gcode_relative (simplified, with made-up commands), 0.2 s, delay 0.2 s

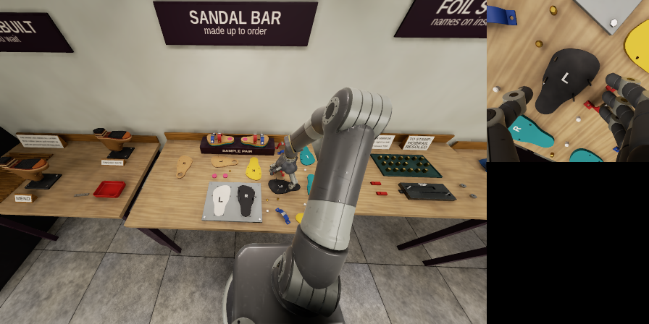R 565 -86 912, 0 0 -100, 86 52 0, 111, tips 0 -68 175, 30 66 178, 0 66 178, -30 66 178. Base. Camera 18 155 1701, 65 -1 -76, -1 -100 0

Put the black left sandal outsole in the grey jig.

G91 G1 X0.0 Y1.1 Z-16.8 A0.5 B0.0 C-0.4 S111.3
